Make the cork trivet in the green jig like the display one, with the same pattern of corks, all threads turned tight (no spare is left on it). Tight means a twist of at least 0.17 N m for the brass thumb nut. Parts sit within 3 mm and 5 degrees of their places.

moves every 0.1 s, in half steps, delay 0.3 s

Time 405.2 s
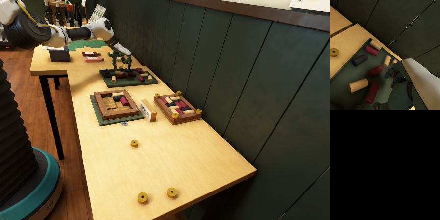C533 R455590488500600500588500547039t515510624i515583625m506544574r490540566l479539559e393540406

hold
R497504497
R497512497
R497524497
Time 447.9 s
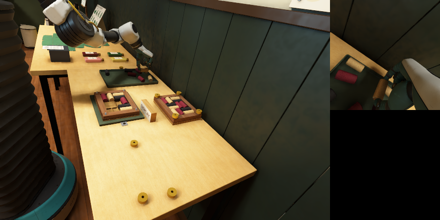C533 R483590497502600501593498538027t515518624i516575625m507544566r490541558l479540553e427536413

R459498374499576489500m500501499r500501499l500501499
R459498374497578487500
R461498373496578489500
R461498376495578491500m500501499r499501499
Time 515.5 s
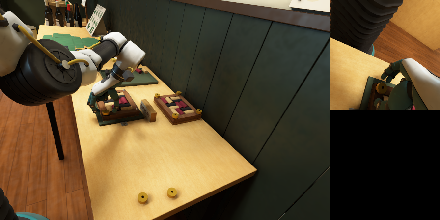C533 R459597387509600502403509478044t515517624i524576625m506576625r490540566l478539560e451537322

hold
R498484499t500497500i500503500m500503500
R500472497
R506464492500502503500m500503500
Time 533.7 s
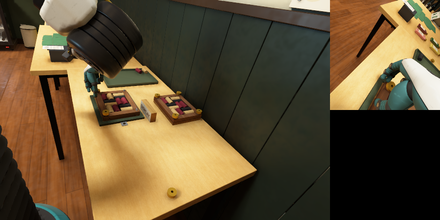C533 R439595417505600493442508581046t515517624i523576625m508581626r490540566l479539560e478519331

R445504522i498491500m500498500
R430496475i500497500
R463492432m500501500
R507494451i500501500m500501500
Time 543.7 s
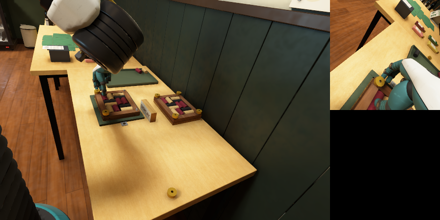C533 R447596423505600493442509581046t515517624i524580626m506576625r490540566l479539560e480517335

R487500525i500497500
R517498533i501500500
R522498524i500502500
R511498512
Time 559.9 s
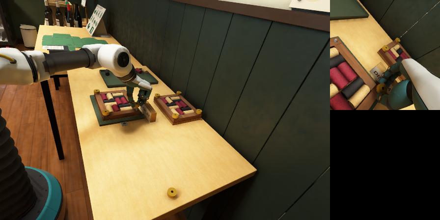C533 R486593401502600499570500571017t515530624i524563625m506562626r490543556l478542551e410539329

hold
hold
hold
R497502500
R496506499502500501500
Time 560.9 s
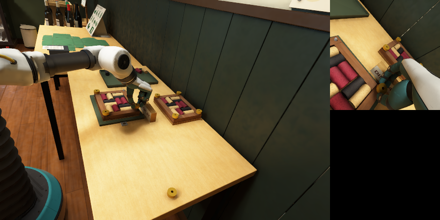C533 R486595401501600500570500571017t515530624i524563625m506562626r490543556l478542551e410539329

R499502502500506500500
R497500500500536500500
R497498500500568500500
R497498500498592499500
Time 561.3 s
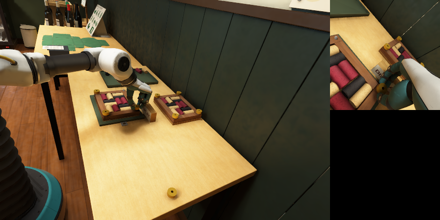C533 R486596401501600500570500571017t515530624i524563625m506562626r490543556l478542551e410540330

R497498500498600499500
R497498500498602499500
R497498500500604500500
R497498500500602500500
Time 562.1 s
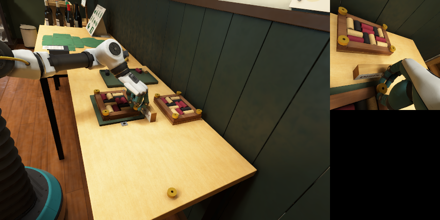C533 R486596401500600500593500464017t515530624i524563625m506562625r490543556l478542551e402544359

hold
hold
R498492499506500508500t501507498i499497499m500496498
R499486504512500513500t500501500i500499500m500499500
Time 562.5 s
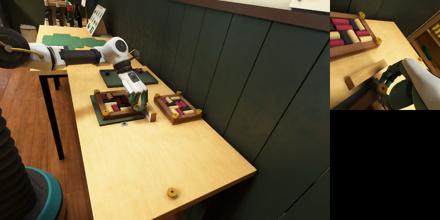C533 R486596401500600499582500443017t515530624i524563625m506562625r490543556l478542551e403542363

R495490537511500512500t500498500i500501500m500501500
R489494566t500496500i500503500m500503500
R477496540t500492500i500508500m500506499r500499501l500499501
R463498488t500488500i500511500m500504496r501497503l501498503
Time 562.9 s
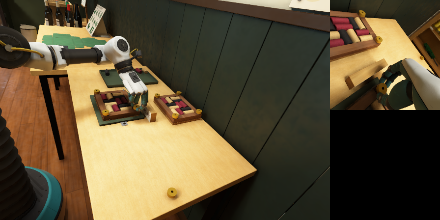C533 R486595401494600504582507443019t515530625i524564625m506564626r490543556l478542551e405541363

R452500442t500491500i500509500r500498506l501498505
R452500433m498498496r500499504
R499490457i498500500m498492497r500500503
R551484496i496491500m500496500r500500502l500500502
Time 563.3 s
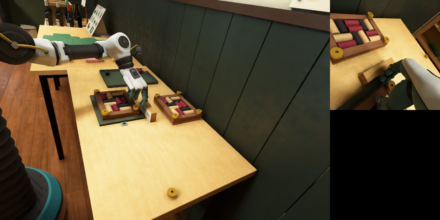C533 R484595408494600506582508444038t515523625i524571625m508580627r490541557l478540552e404541366

R553490549i499495500r500500502
R508512580i500499500m501499502r500500502l500500502
R473514545m500500501r500500502
R463504482r500500502l500500502
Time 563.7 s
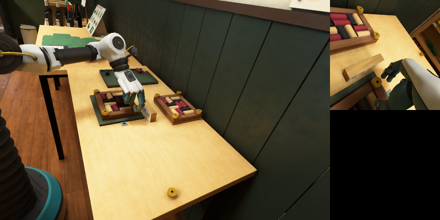C533 R485593400493600505582509443045t515517624i523577625m506577624r490540562l479539557e406541363

R456496437r500500502
R453498429m498495499
R499490457m497489499
R551482496i498491500m499496500l501500500
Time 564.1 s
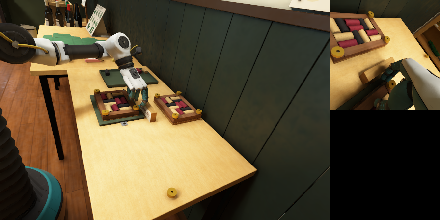C533 R483595407494600505582508444048t515517625i523576625m509585626r490540565l478539559e402543362

R551490551m500499500
R507512579i500499500m500501500
R473516545i500501500
R464504478m500501500
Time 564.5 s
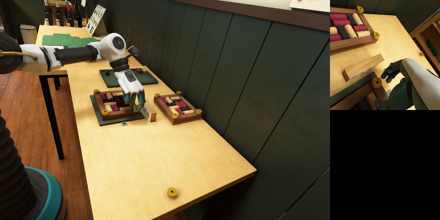C533 R484593399493600505582509443044t515517624i524576626m506575625r490540566l478539559e404543359

R455498436
R451498430m498495499
R498488459m498490499
R552482497i498491499m499497500
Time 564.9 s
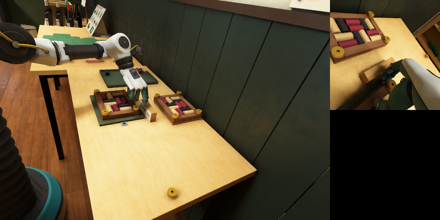C533 R484595408494600506582508444046t515517625i524576626m509581626r490540566l479539559e404541366

R551490551
R507512579i500499500m500501500
R472514542i500501500
R463504479
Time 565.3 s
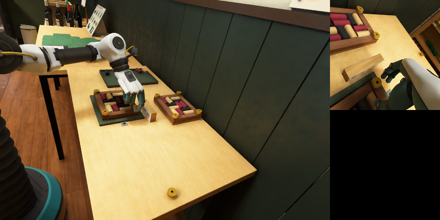C533 R484593399493600505582509443044t515517624i524577626m506575625r490540566l479539559e404543359

R453498437
R451498430
R499490460m498490498
R554482498i498491500m500497500
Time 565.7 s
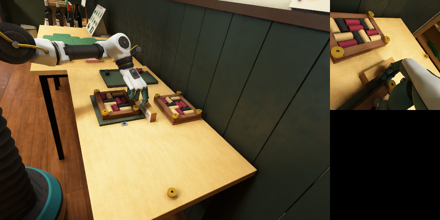C533 R483595406494600505582508444048t515517625i523576625m509585626r490540566l479539559e402543362

R554490551
R505512578i500499500m500501500
R471516544i500501500m500501500
R463502479
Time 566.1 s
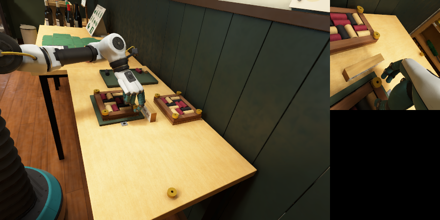C533 R484594399493600505582509443044t515517624i524577625m506575625r490540566l479539559e404543359

R455496436
R451498430m498495499
R499490460m497490499
R554482498i498491500m499497500
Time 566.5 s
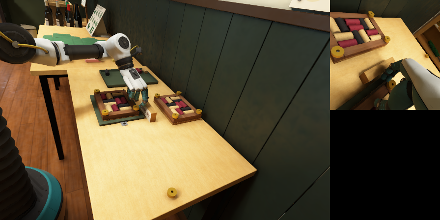C533 R483595406494600505582508444048t515517625i523576625m510585626r490540566l479539559e402543362

R554490551i500497500
R507512579m500501500
R470516542
R463502479i500501500
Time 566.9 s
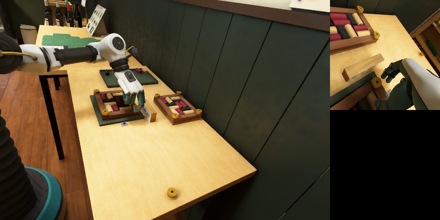C533 R484594399493600505582509443044t515517624i523577625m506575625r490540566l479539559e404543359

R455496436
R453498429m498495499
R498490459m498490498
R551482498i498491499
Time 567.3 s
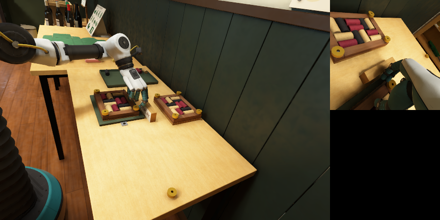C533 R483595408494600506582508444046t515517625i524576626m509581626r490540566l479539559e403541366

R551490551i499497500m499500500
R507512579i500499500m500501501
R472516542
R464504480
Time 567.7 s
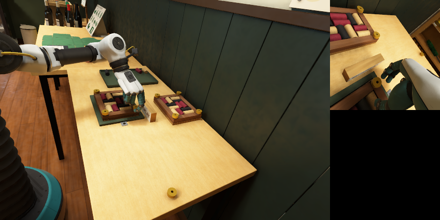C533 R485593400493600505582509443044t515517624i524576625m506575625r490540566l479539559e406541363

R456496437i500501500
R451498430m498494499
R498490459m497489498
R552482497i498491500m499497499
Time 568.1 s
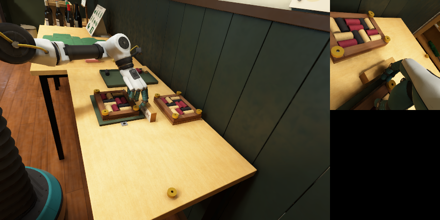C533 R483595406494600505582508444048t515517625i524576625m509585627r490540566l479539559e402543362

R553490552i500497500
R507512579m500502500
R471516541
R464502478
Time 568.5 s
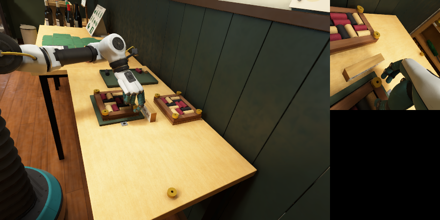C533 R486593400493600505582509443043t515517624i524576626m506575625r490540566l479539559e406541363

R455496436m500499500
R450498429
R486494454m498490499
R534488481i497491499m500497500
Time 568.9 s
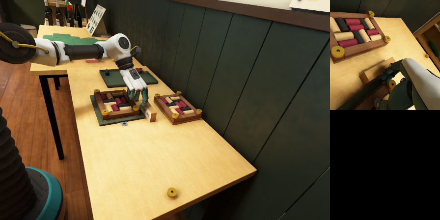C533 R483595406494600505582508444048t515517625i524576626m509585626r490540566l479539559e402543362

R550488508
R530496520i499500500m500501500
R509502518i500501500
hold
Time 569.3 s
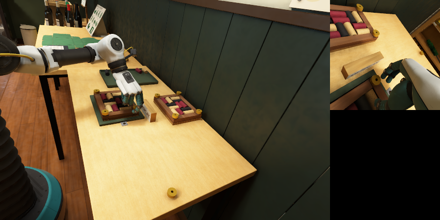C533 R483594398493600505582509443043t515517624i524576625m506575625r490540566l479539559e405542359

R496496499
hold
hold
hold
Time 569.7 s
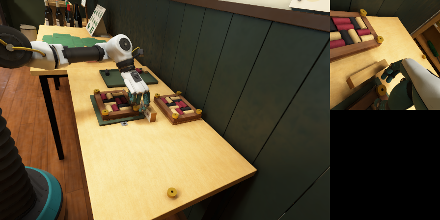C533 R486595401493600505582509443044t515517625i523576625m506576625r490540566l479539559e406541361

hold
hold
hold
hold
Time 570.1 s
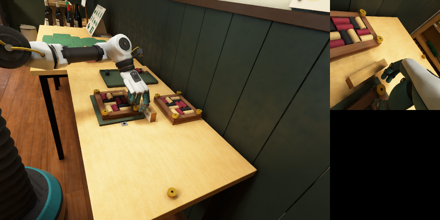C533 R486595401493600505582509443044t515517625i523576625m506576625r490540566l479539559e406541361

hold
hold
hold
hold
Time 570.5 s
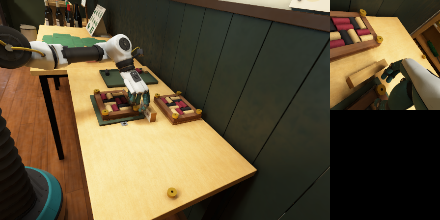C533 R486595401493600505582509443044t515517625i523576625m506576625r490540566l479539559e406541361

hold
hold
hold
hold
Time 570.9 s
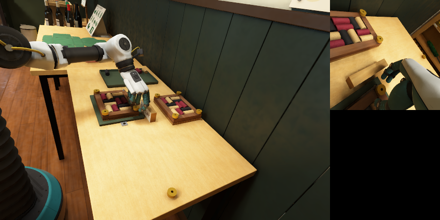C533 R486595401493600505582509443044t515517625i523576625m506576625r490540566l479539559e406541361

hold
R496498499
R493502505
R489504538
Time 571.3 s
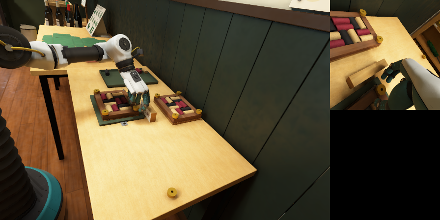C533 R486595401493600505582509443044t515517625i523576625m506576625r490540566l479539559e406541361

R486504564
R477500533
R468498479
R454498440m500494499
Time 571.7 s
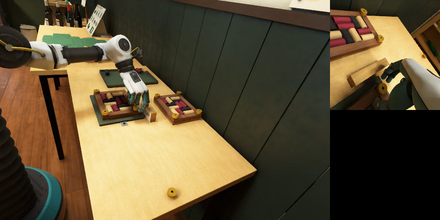C533 R485596403493600505582509443044t515517625i523576625m506576625r490540566l479539559e405541363

R450498435m498489499
R497490461m498487498
R552482497i498489500m499497500
R554490548i500496500m500502500
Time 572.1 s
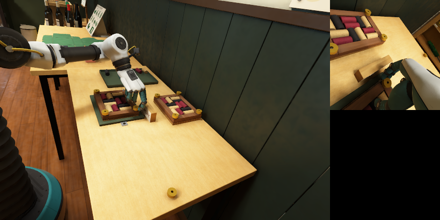C533 R480595402494600505582508444051t515517625i526585625m507581626r490540566l479539559e400545358

R510512579i500499500
R472516542i500501500
R461504481
R452498436
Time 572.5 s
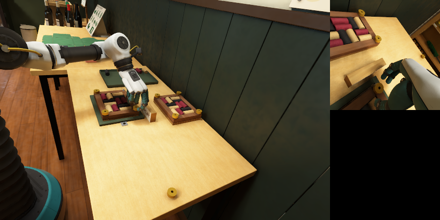C533 R486594404493600505582509443043t515517625i524575625m506575625r490540566l479539559e405540367

R450498429m497493499
R496490458m497488498
R549482497i498490500m499496500
R551492551m500500501
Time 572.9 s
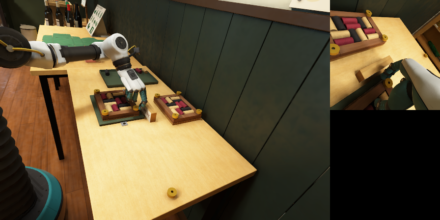C533 R480595402494600505582508444051t515517625i526584626m507582626r490540566l479539559e400545358

R506512580i500499500m500502501
R471516544m500501500
R461504481i500501500
R452498436
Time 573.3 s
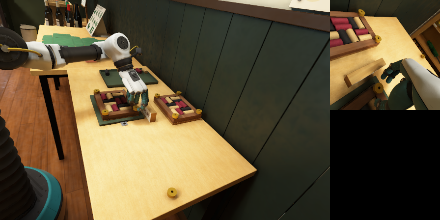C533 R486594402493600505582509443043t515517624i524576626m506575625r490540566l479539559e406541363

R447500429m498492498
R495492456m497486498
R549486491i496488500
R550490550i499494499m499500500
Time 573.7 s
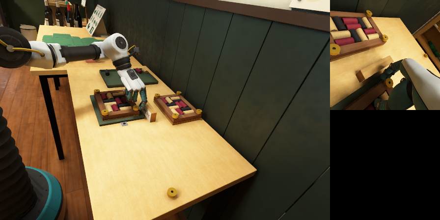C533 R481595405494600505583508444051t515517625i525578626m509587627r490540566l479539559e402543362

R503512581i500499500
R467516545m500502501
R459506484
R451500438
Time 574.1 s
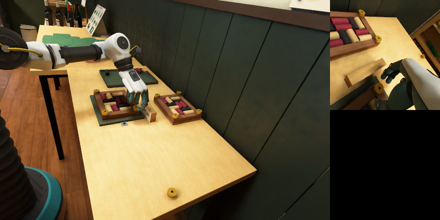C533 R486594402493600505582509443043t515517624i524575626m506574625r490540566l479539559e406541363

R447500427m498492499
R495498441m492486498
R543494474m496480497
R536500535i494492499m498490498
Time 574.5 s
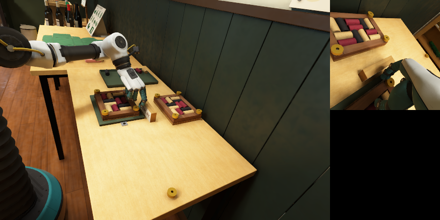C533 R481595405495600506583508445052t515517625i525577626m512591627r490540566l479539559e400545359

R496510580m500501500
R463514550i499500500
R458504488i500501500m501497499
R448500443m500490499
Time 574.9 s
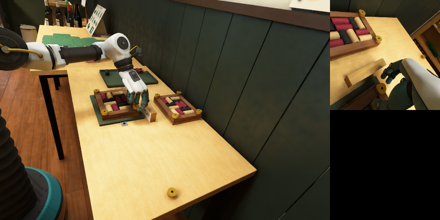C533 R485594404493600505582509444043t515517624i524576625m506574625r490540566l479539559e405540367

R444500432m497486498
R485498446m496480498
R530500458i494494500m497478497
R545496490i495487500m499493499
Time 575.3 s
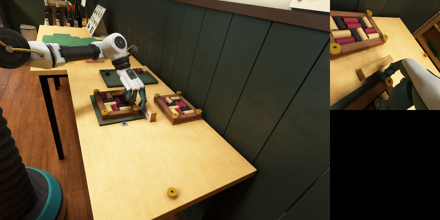C533 R480594405495600506583508445053t515517624i527579625m510591627r490540566l479539559e400545359

R530496514i499496500m500503501
R509502518i500499500m501506501
R502498510i500502500
Rm500502500
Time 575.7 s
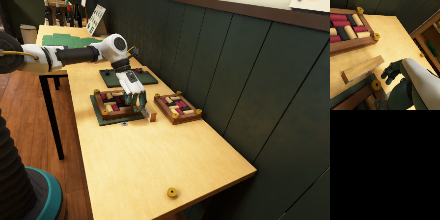C533 R484594398493600505582509444041t515517624i524576625m505570624r490540566l479539559e404543358

Rm500501500
hold
hold
R497500500
